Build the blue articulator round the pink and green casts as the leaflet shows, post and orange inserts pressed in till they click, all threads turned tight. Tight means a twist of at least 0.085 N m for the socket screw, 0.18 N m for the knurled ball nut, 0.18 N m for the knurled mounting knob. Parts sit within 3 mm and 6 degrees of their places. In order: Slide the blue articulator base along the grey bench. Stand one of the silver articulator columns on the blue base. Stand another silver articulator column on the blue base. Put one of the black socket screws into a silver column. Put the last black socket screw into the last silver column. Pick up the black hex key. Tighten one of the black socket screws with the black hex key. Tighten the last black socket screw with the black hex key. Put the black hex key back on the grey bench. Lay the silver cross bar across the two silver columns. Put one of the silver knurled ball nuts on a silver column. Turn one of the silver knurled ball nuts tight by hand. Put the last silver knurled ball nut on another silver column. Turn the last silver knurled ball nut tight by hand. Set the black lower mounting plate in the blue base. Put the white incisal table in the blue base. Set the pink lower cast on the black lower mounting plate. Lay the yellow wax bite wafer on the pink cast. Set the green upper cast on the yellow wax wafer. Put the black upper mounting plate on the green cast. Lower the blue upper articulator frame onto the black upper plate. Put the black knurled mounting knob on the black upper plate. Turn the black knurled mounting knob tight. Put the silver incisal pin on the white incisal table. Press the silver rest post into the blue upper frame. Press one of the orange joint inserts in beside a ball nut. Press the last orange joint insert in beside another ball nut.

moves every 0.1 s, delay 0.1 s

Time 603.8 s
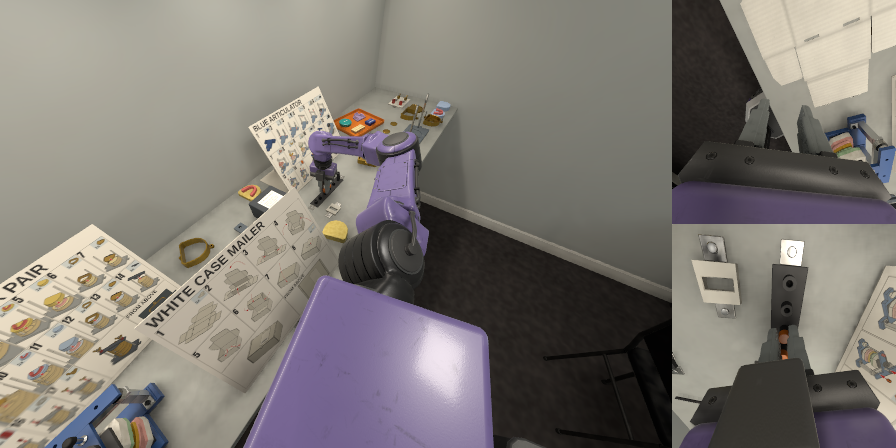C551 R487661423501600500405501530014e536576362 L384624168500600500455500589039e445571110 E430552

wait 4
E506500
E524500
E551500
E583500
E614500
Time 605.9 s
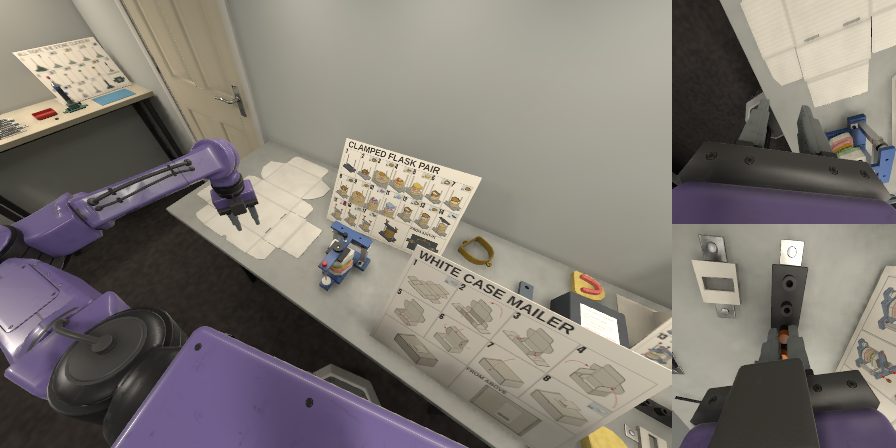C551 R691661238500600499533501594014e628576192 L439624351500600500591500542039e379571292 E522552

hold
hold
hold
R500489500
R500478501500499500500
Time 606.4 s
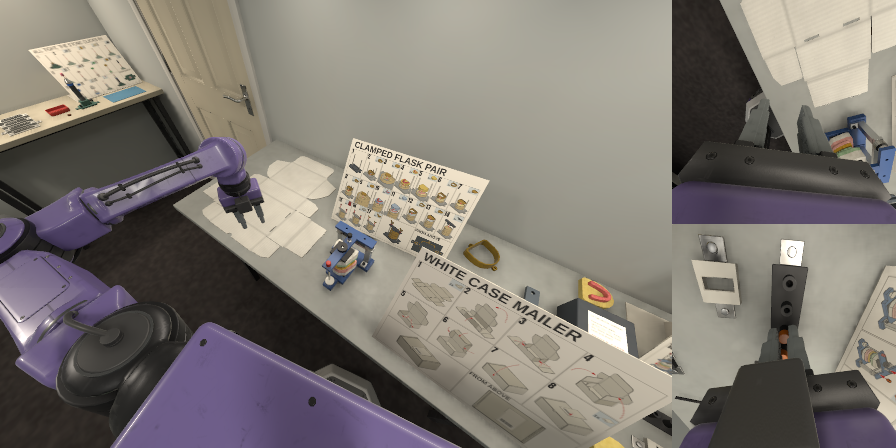C551 R691661237500600499534501594014e628576191 L440624351500600500591500541039e380571293 E522552

R499461505501497500500
R496451510500494500500
R490445521500492500500
R483445531499490500500
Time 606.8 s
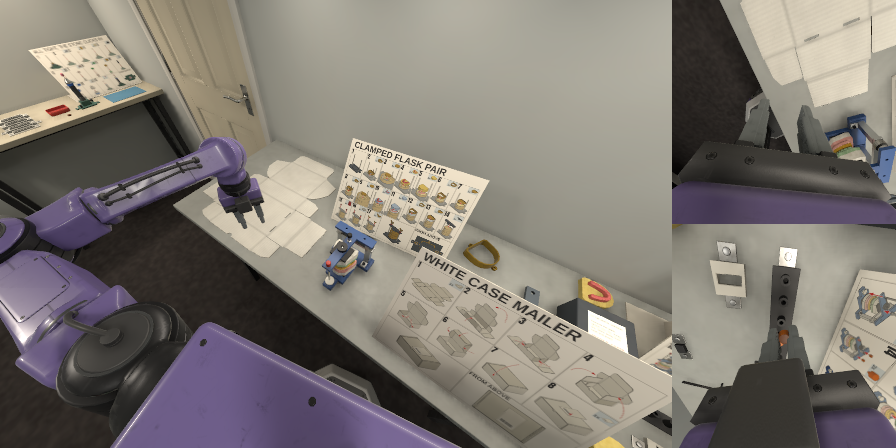C551 R690646240501600500529499596014e626578187 L440624351500600500591500541039e380571293 E522552

R474453542499489501500
R467461548499487501500
R460470552500486501500
R455477553500486501500
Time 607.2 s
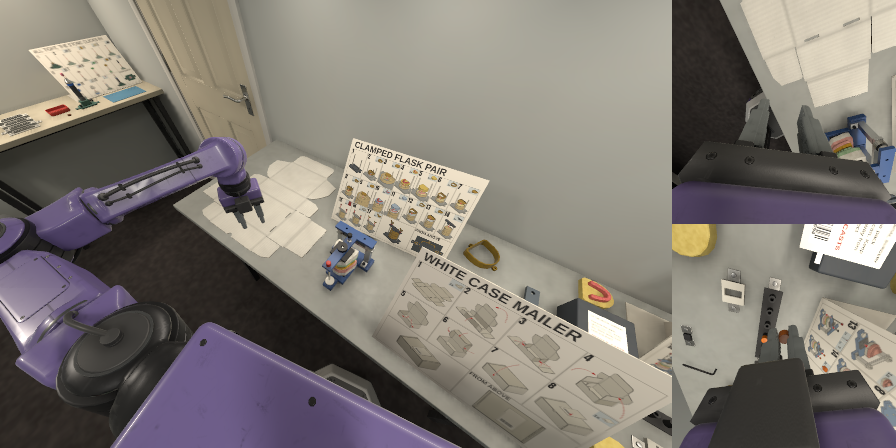C551 R681632255501600499515500599014e628575189 L440624351500600500591500541039e380571293 E522552

R452482552500485501500
R449485551500485501500
R447488549501484501500
R446490549501483501500
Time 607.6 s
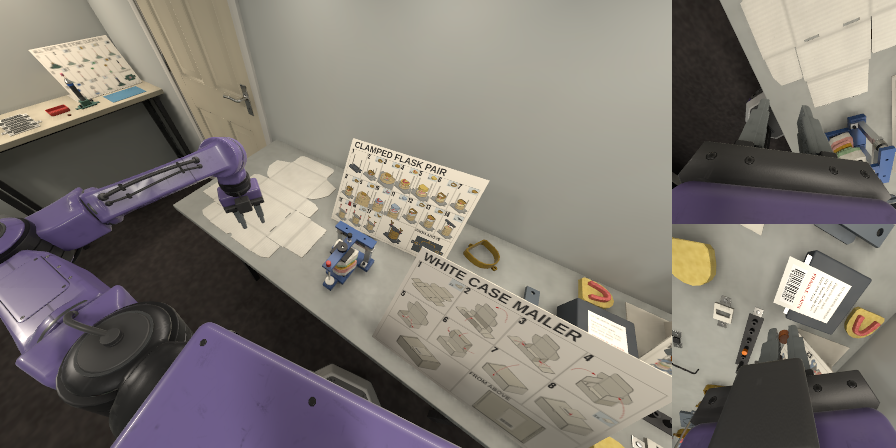C551 R667626270501600499500501600014e629571194 L440624351500600500591500541039e380571293 E522552

R445492547501482501500
R444493547500482500500
R443495546500482500500e503482534
R442496545500482500500
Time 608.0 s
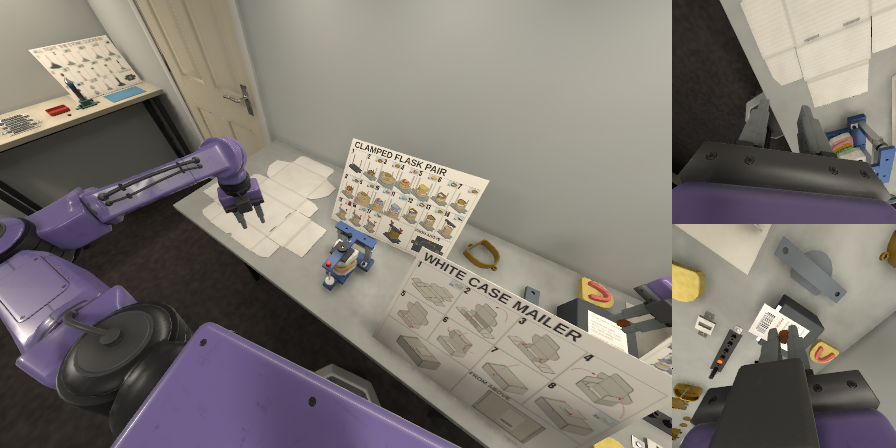C551 R646623287501600500477501597014e631563205 L440624351500600500591500541039e380571293 E522552

R441497544500481501500
R440497543501481501500
R440497542500481501500
R440497541501481501500
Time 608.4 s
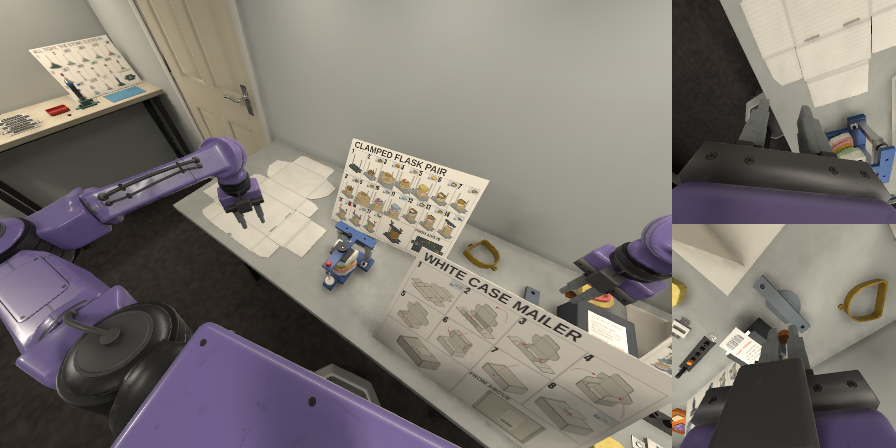C551 R626622302501600500457501590014e630556219 L440624351500600500591500541039e380571293 E522552

R439497541500480501500e489485548
R438498540501480501500e487489548
R437499539500480501500e484491549
R437500538501481501500e480492549
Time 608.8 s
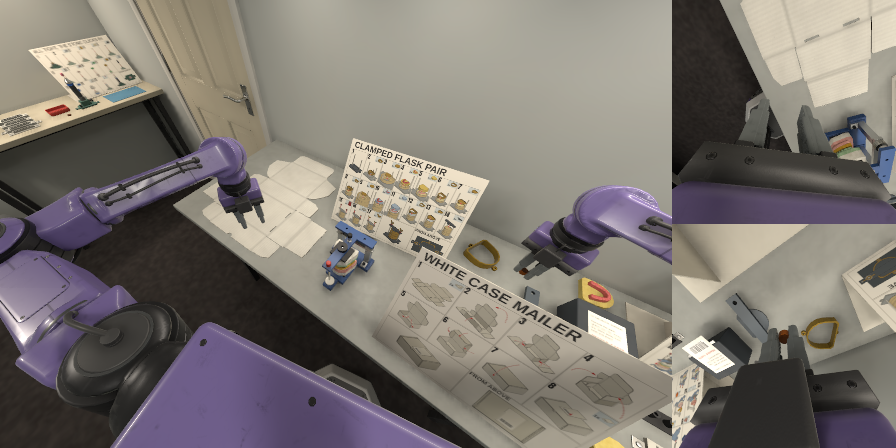C551 R606621315501600500437501578014e626552235 L440624351500600500591500541039e380571293 E522552

R437500537500481501500e476493550
R436500537501482500500e473495549
R435499536501482500500e470497548
R435500535501482500500e467500547
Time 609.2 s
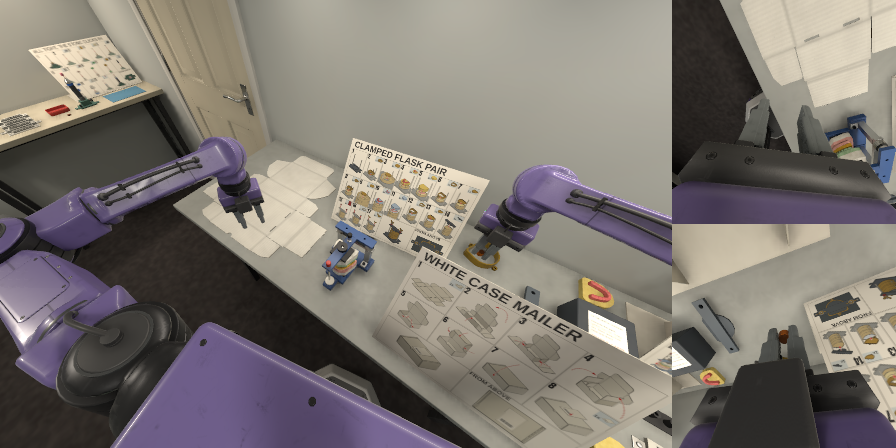C551 R585621327501600499422501563014e617549252 L440624351500600500591500541039e380571293 E522552

R435500533500482501500e464502545
R434501532500483501500e461504544
R434501531501483501500e458506542
R433502530501484501500e454506539
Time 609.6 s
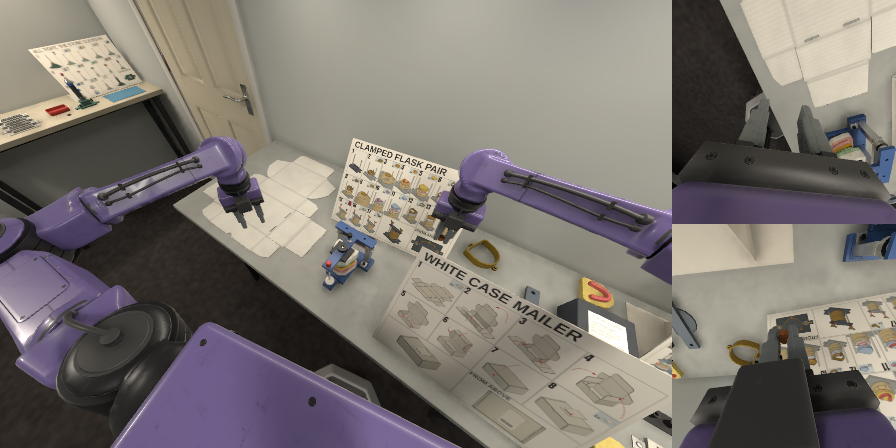C551 R563621338501600499411501546014e604550267 L440624351500600500591500541039e380571293 E522552

R432502529501484501500e451509536
R431502527501485500500e447511534
R431502525501486500500
R431503523501487500500
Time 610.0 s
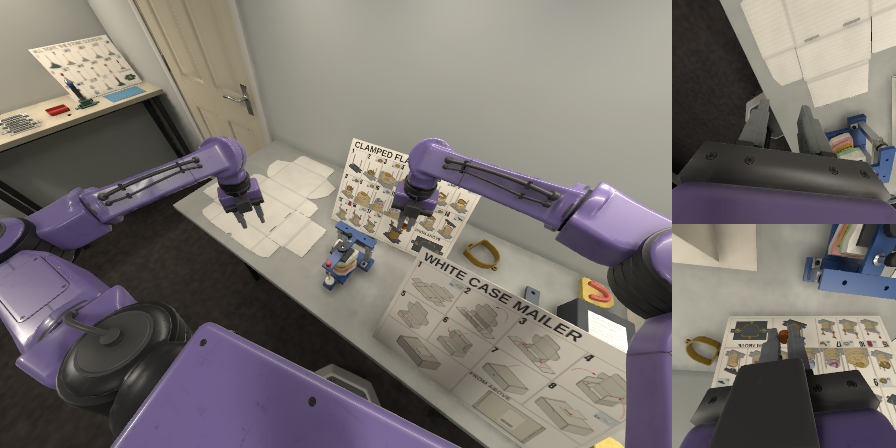C551 R541621347501600499404501529014e586553278 L440624351500600500591500541039e380571293 E522552

R430504520501488501500
R430506516501489501500
R435509511501491501500
R444512505501492500500e451519507
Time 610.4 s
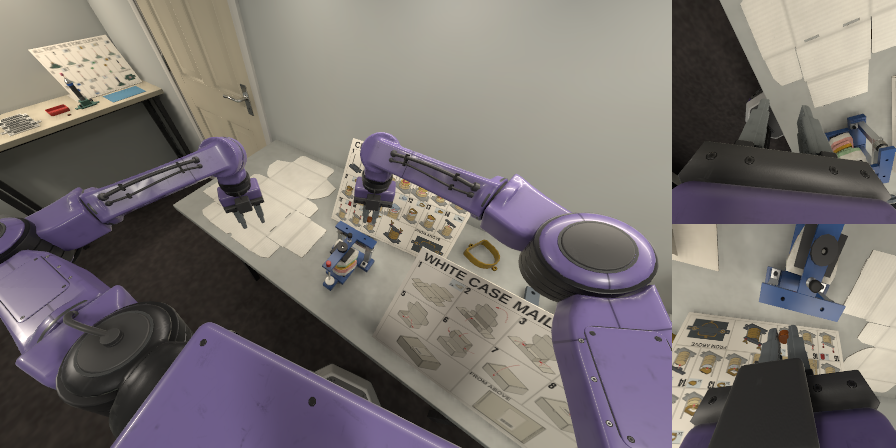C551 R518623353500600499401500517014e565558285 L440624351500600500591500541039e380571293 E522552

R463516502
R480518500
R493514500500499501500
hold
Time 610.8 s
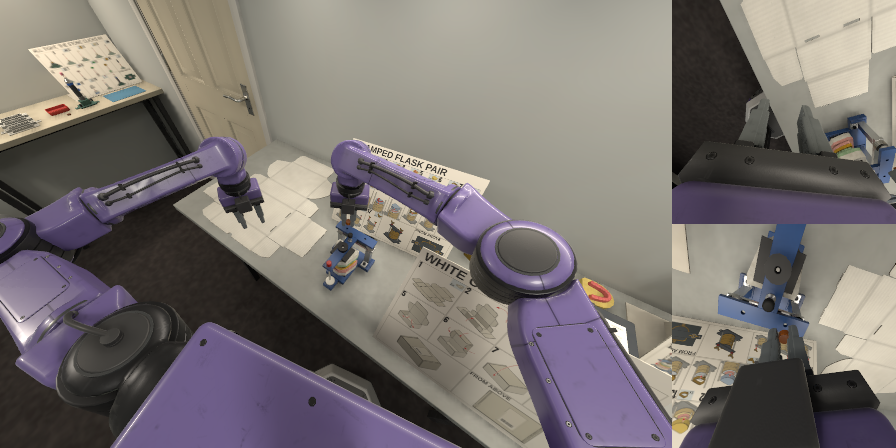C551 R508628353501600500401501512014e557563286 L441624351500600500591500541039e380571293 E522552

hold
hold
hold
R500501500
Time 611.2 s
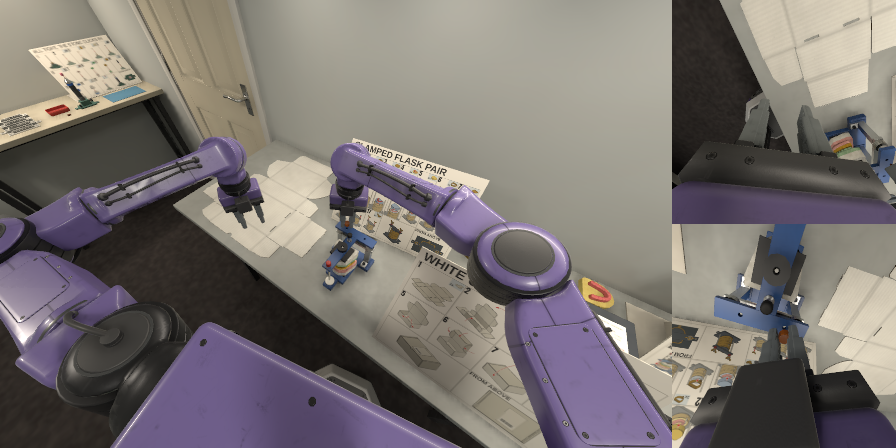C551 R508629353500600500401500512014e557564286 L441624351500600500591500541039e380571293 E522552

R500504499
R500506499
R500507499
R500507500
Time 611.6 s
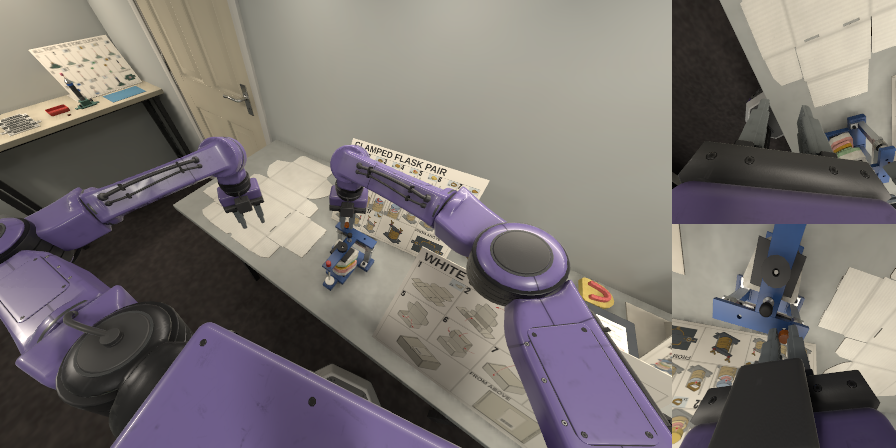C551 R507630353500600500401500512014e557564286 L440624351500600500591500541039e380571293 E522552

R500507500
R500507500
R500506500
hold
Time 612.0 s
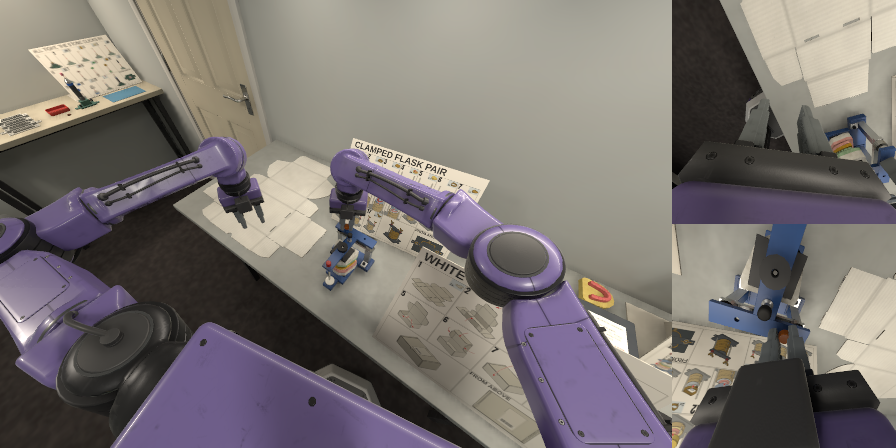C551 R507633353500600500401500512014e556565286 L440624351500600500591500541039e380571293 E522552

hold
R500500500
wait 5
R500502500
R500505500
R500507501
R500509501
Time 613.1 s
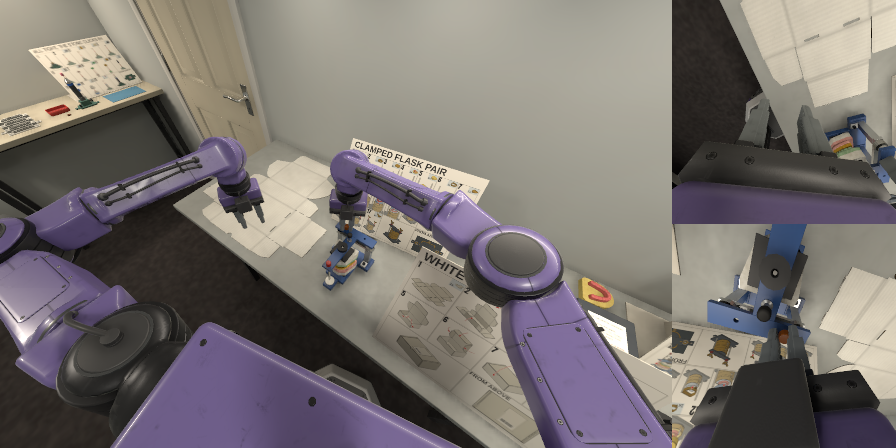C551 R507633353500600500401500512014e556566286 L440624351500600500591500541039e380571293 E522552

R500510501
R500511502
R500511502
hold
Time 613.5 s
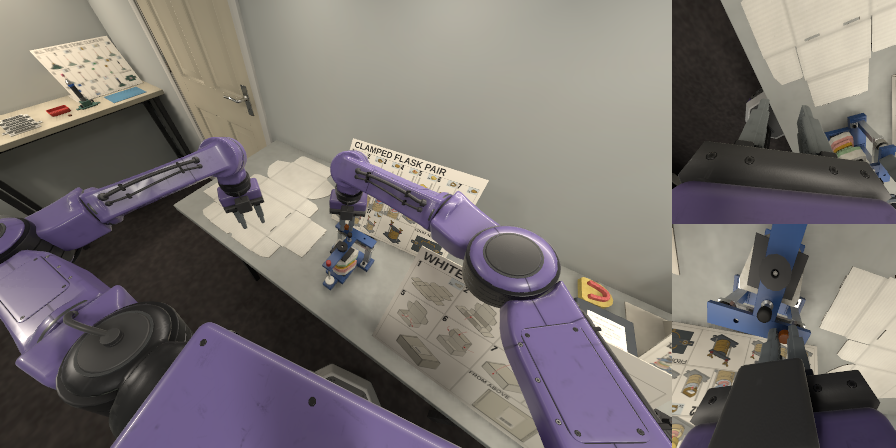C551 R507633354500600500401500512013e556566287 L440624351500600500591500541039e380571294 E522552

R500508501
R500505501
R500502500
R500500500
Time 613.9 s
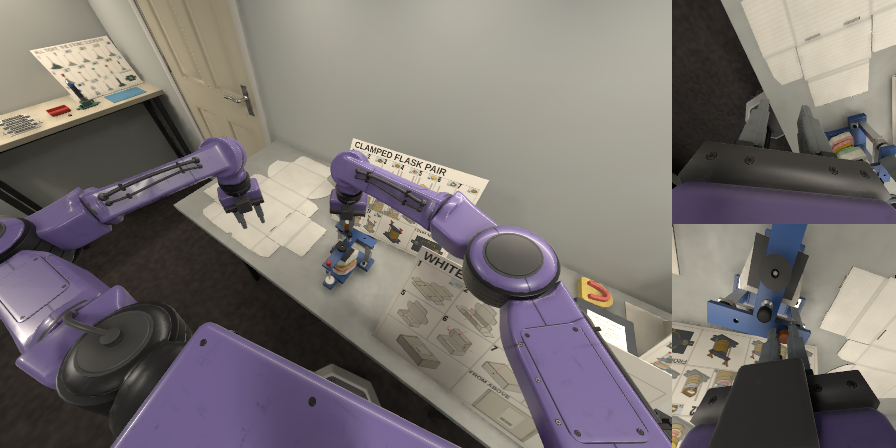C551 R508633354500600500401500512013e556566287 L440624351500600500591500541039e380571293 E522552

R500499500
R500498500
hold
hold
